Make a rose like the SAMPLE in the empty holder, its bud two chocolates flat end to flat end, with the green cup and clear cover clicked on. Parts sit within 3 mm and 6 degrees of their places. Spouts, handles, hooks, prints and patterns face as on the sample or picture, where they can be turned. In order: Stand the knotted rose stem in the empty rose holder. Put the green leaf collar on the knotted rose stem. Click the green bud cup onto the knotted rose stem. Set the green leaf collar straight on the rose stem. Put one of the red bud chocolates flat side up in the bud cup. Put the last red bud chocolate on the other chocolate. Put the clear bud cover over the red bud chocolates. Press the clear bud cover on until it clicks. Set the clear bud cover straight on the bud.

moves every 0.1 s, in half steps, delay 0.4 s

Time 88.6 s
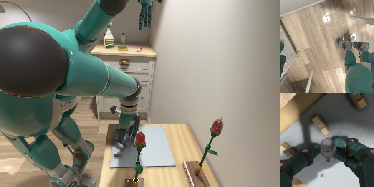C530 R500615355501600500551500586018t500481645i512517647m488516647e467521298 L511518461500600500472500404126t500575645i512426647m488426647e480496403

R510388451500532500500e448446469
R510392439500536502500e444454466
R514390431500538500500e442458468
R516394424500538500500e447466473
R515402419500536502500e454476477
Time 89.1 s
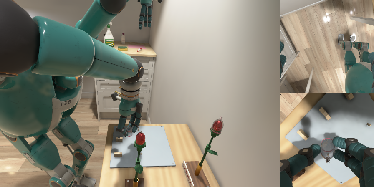C530 R502596351501600500560499580018t500481645i512516646m488516647e460510294 L511518461500600500472500404126t500575645i512426647m488426647e480495403

R518406416500536502500e459478482
R519412412498536500500
R516426413498530500500
R515442419500522500500
R511476443500512502500
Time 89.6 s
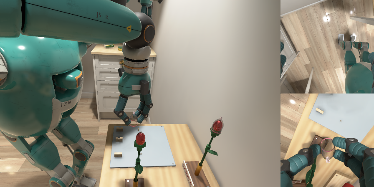C530 R505567332501600501583499555018t500481645i512516646m488516647e445501286 L511519461500600500472500404126t500575645i512426647m488426647e480496403

R507506471
R503512488498502500500
hold
R500500500
hold
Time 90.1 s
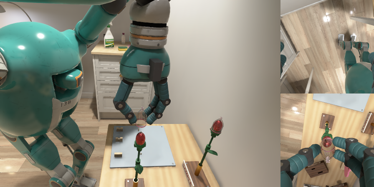C530 R508550311501600501594499534018t500481645i512516646m488516647e439499283 L511518461500600500472500404126t500575645i512426647m488426647e480496403

hold
R500506500502500500500
R500512500
R500514500502500500500
R500514500
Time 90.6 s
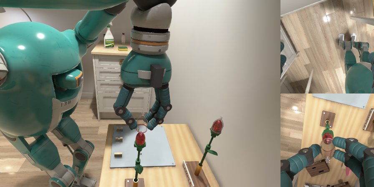C530 R509551309501600500594499533018t500481645i512516646m488516647e439499282 L511518461500600500472500404126t500575645i512426647m488426647e480496403

R500514500
R500518500
R500524502e500500500
R500530502
R500528502
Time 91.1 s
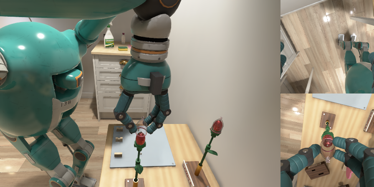C530 R509555309501600502594499533018t500481645i512516646m488516647e439501281 L511518461500600500472500404126t500575645i512426647m488426647e480496403

R498524500
R500512500
hold
hold
Ri500499500
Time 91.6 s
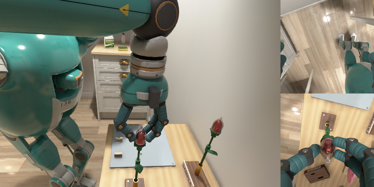C530 R509561310501600502594499533018t500481645i512516646m488516647e439502281 L511518461500600500472500404126t500575645i512426647m488426647e480496403

Rt500503499
Rt500501500i500499500m500499500
Rt500499500i500501500m500501500
Rt500498500i500502500m500502500
Rt500496500i500504500m500503500
Rt500495500i500505500m500505500
Rt500494500i500507500m500508500
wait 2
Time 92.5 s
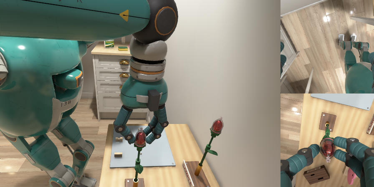C530 R509562310501600502594499533021t500480646i512518646m488518647e439502280 L511518461500600500472500404126t500575645i512426647m488426647e480496403

hold
R500502500
R500514500
R500530500
R500550500
R498562500
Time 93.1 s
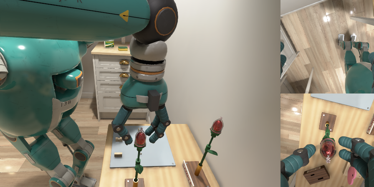C530 R509562310501600502594499533036t500473646i512525647m488526647e439502280 L511518461500600500472500404126t500575645i512426647m488426647e480496403

R498562500e507516496
R500552500
R500538502
R500530502
R498530500
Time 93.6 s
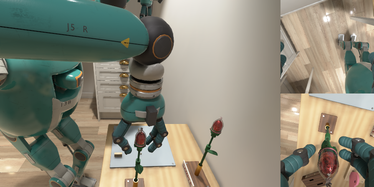C530 R509572310501600502594499533036t500473646i512526647m488526647e440506279 L511518461500600500472500404126t500575645i512426647m488426647e480496403

R497536497
R497536495
R497534495
R495524495
R495510497499500504500
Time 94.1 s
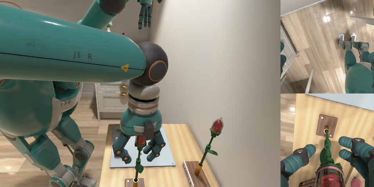C530 R509580310502600502594498533036t500473646i512526647m488526647e441508278 L511518462500600500472500404126t500575645i512426647m488426647e480496403

R496490499498500501500
R498466500
R500438500e490474508
R498426500e489470510
R500436500e493474511
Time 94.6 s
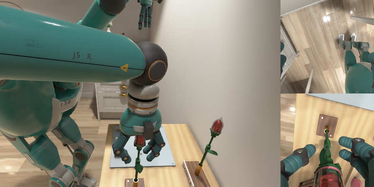C530 R509579310502600501594498533036t500473646i512526647m488526647e441508278 L511519461499600500472500404126t500575645i512426647m488426647e480496403

R500454500e496484507
R500478500
hold
hold
R500500500
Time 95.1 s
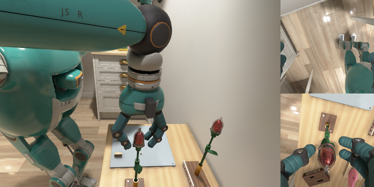C530 R508565310502600501594498533036t500473646i512526647m488526647e439503280 L511518461500600500472500404126t500575645i512426647m488426647e480496403

Rt500505500i500496500m500495500
Ri500495500m500494500
Rt500505500i500495500m500494500
Rt500505500i500495500m500494500
Rt500505500i500495500m500494500
Rt500505500i500495500m500494500
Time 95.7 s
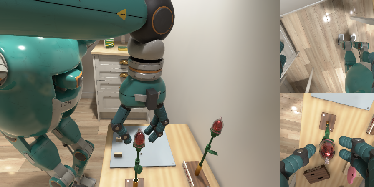C530 R508562310502600501594498533034t500474646i512525647m488526647e439502280 L511518461500600500472500404126t500575645i512426647m488426647e480496403

Rt500500499i500495500m500499499
Rt500500499i500495500m500499499
Ri500495500
Ri500495500
Ri500495500
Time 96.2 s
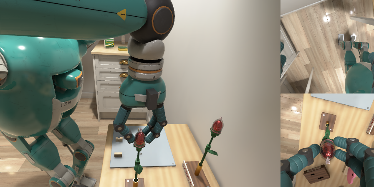C530 R508562310502600501594498533020t500481646i512517647m488518648e439502280 L511518461500600500472500404126t500575645i512426647m488426647e480496403

Rt500503499i500499499m500497499
Rt500505498i500498498m500495498
R500498500t500504499i500499499m500497499
R500494500m500497499
R502492500
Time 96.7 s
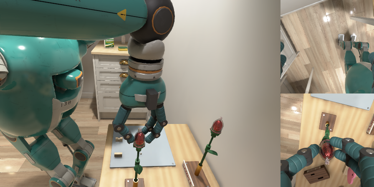C530 R508562310502600501594498533018t500480645i512512647m488518647e439502280 L511518461500600500472500404126t500575645i512426647m488426647e480496403

R500494500
R500496500
hold
hold
hold
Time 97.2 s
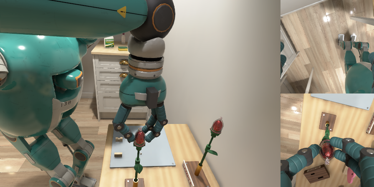C530 R508561310502600501594498533017t500480645i512512647m488518647e439502280 L511518461500600500472500404126t500575645i512426647m488426647e480496403

R500502508500498500500
R499506514500496500500
R499508512
R499508504
R501506496
R502504490
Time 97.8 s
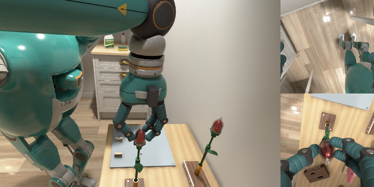C530 R508561311502600501594498534017t500480645i512512647m488518647e439502281 L511518461500600500472500404126t500575645i512426647m488426647e480496403

R502500492
hold
hold
Rt500503499m500498499
Rt500501500i500499500m500499500
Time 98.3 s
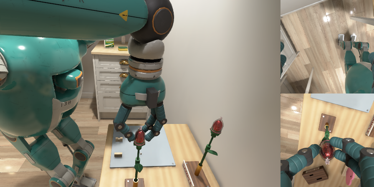C530 R508562311502600501594498535017t500480645i512512647m488518647e439502281 L511518461500600500472500404126t500575645i512426647m488426647e480496403

R500502500t500499500i500501500m500501500
Rt500498500i500502500m500502500
Rt500496500i500504500m500503500
Rt500495500i500505500m500505500
Rt500488500i500517500m500511500
Rt500482500i500523500m500519500
Rt500482500i500523500m500519500
Rt500489500
hold
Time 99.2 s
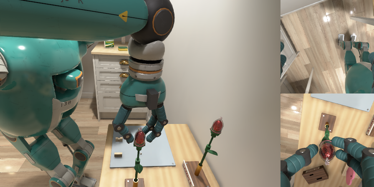C530 R509563311502600501594498535025t500476645i512516647m488521647e439502280 L511518461500600500472500404126t500575645i512426647m488426647e480496403

hold
hold
Ri500501500
R500498500
R500486500
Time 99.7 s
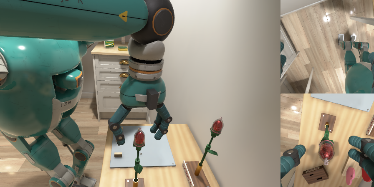C530 R509563311502600501594498535068t500457646i512541647m488542647e439502280 L511518461500600500472500404126t500575645i512426647m488426647e480496403

R500468500
R500446500
R500428500
R500420500e498470518
R502422500e499470520
R500438500e502478517
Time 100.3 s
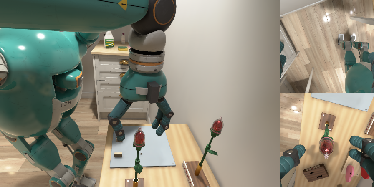C530 R508558311502600501594498535069t500456646i512542647m488543647e439502281 L511518461500600500472500404126t500575645i512426647m488426647e480496403

R500460500
R500480498
hold
R500500500
hold
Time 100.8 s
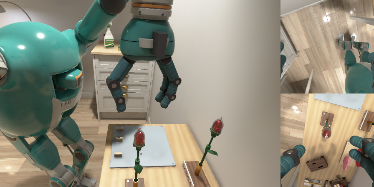C530 R508539311502600501594498535069t500456646i512542647m488543647e438495285 L511519461500600500472500404126t500575645i512426647m488426647e480496403

hold
hold
hold
hold
hold
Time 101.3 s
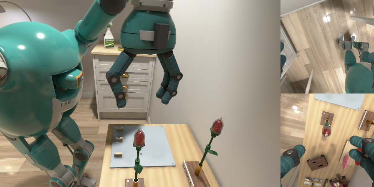C530 R508537311502600501594498535069t500456646i512542647m488543647e439495285 L511518461500600500472500404126t500575645i512426647m488426647e480496403

hold
hold
hold
hold
hold
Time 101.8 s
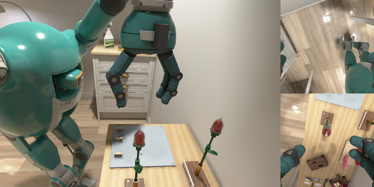C530 R508537311502600501594498535069t500456646i512542647m488543647e439495285 L511518461500600500472500404126t500575645i512426647m488426647e480496403

done
